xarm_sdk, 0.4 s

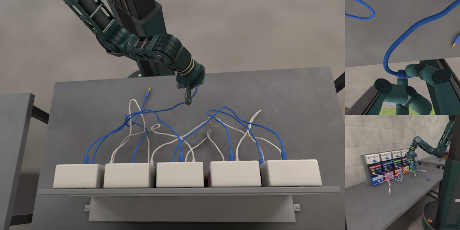R -34 394 979, -15 -15 -98, 16 -98 13, 21, tips 0 29 106, 12 7 152, -11 6 152. Base. Camera 243 693 1799, -16 -30 -94, -69 72 -11
arm.set_servo_cartesian([-33.9, 393.8, 978.9, 172.7, 9.9, 7.8])
arm.set_gripper_position(118)
arm.move_thumb(0.0, 29.4, 105.9)
arm.move_index(12.2, 7.0, 151.9)
arm.move_middle(-10.7, 6.1, 151.7)
base.move(0.0, 0.0, 0.0)

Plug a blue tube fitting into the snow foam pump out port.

arm.set_servo_cartesian([-29.4, 437.5, 926.5, 170.9, 11.6, -11.3])
arm.set_gripper_position(108)
arm.move_thumb(0.0, 29.3, 106.0)
arm.move_index(-10.3, -5.7, 136.7)
arm.move_middle(9.7, -5.7, 138.2)
base.move(-0.1, 0.0, 0.0)
